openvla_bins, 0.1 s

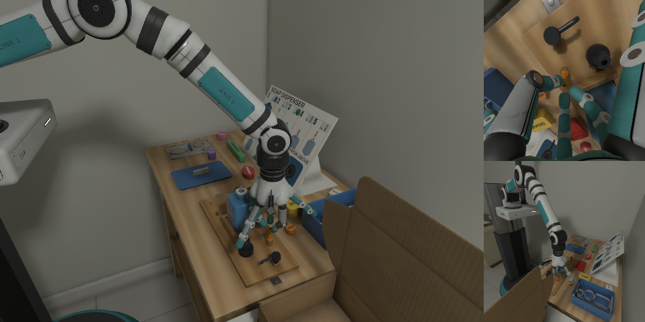R 74 165 822, 1 87 49, -49 -42 76, 17, tips 0 -16 146, 113 -37 129, 10 13 147, -10 13 147, -112 -37 129. Camera 633, -2 -87 -49

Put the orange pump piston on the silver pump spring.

128 131 130 128 128 128 25 128 128 128 128 128 128 127 127 128 128 128 128 128 128 128
